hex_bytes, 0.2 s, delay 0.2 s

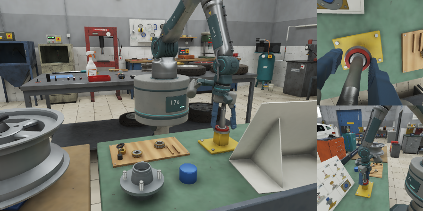R 237 322 843, -10 100 2, -98 -10 17, 64. Base. Camera 418, 0 27 96, 100 0 0

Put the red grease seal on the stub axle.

80381780580080080037C800800800
